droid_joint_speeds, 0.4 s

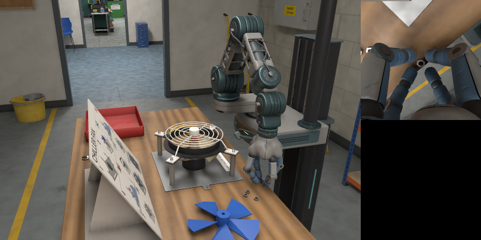R joints 7 -94 30 108 0 42 -92, 242 360 18, 0 0 -100, -100 0 0, 26, tips 0 -22 157, 22 0 157, 0 23 158, -22 0 157. Torso joints 597. Base. Camera 723 1159 597, -23 -90 -38, -97 25 -1

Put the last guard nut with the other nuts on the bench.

[0.00, 0.00, 0.00, 0.00, 0.00, 0.00, 0.00, 0.90, 0.000, 0.014, -0.001, -0.012, 0.000, 0.000, 0.000, -0.013, 0.000, 0.010, 0.000, -0.001, 0.000, 0.000, 0.000, 0.000]
